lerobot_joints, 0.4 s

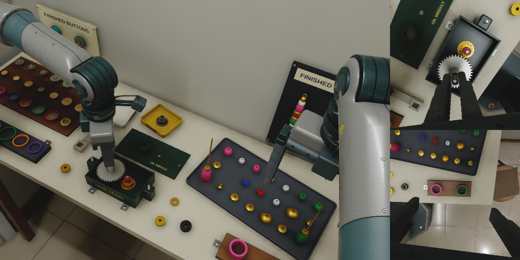R joints 143 58 -115 86 -64 113 -153, 523 -475 292, 0 0 -100, 0 -100 0, 128. L joints 110 14 -91 108 109 -87 48, 484 -31 90, -1 0 -100, -71 -70 0, 14. Torso joints 560. Camera 136 -456 822, 57 32 -76, 55 -83 7
{"right_j1.pos": 143.1, "right_j2.pos": 57.6, "right_j3.pos": -114.9, "right_j4.pos": 85.7, "right_j5.pos": -64.3, "right_j6.pos": 112.9, "right_j7.pos": -152.8, "right_grip.pos": 100, "left_j1.pos": 109.6, "left_j2.pos": 13.7, "left_j3.pos": -91.4, "left_j4.pos": 107.9, "left_j5.pos": 109.2, "left_j6.pos": -87.3, "left_j7.pos": 48.3, "left_grip.pos": 11, "t1.pos": 559.6}

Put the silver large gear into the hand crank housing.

{"right_j1.pos": 143.1, "right_j2.pos": 57.6, "right_j3.pos": -114.9, "right_j4.pos": 85.7, "right_j5.pos": -64.3, "right_j6.pos": 112.9, "right_j7.pos": -152.8, "right_grip.pos": 100, "left_j1.pos": 114.3, "left_j2.pos": 13.5, "left_j3.pos": -97.2, "left_j4.pos": 107.9, "left_j5.pos": 112.4, "left_j6.pos": -81.8, "left_j7.pos": 94.4, "left_grip.pos": 0, "t1.pos": 559.3}
